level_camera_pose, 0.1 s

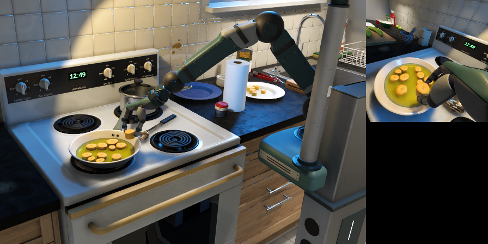R -162 616 1239, -22 91 -35, -84 0 54, 18, tips 15 24 124, 15 69 125, 6 45 64. Base. Camera 725, 2 42 91, 100 -4 0
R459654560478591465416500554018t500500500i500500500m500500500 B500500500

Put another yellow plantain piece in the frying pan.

R457657557479591465415500552002t501507499i501493498
